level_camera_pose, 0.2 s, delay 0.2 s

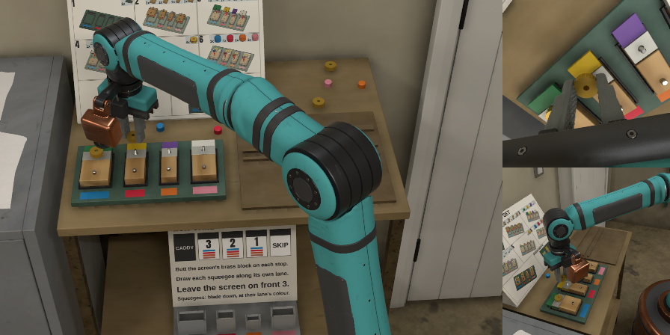R -251 1137 1302, 0 100 1, 91 0 -41, 24. Camera 1211, 0 69 73, 100 1 0
R437784575500600501591500459024

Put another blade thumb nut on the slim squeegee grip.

R438786571500600500589500455000
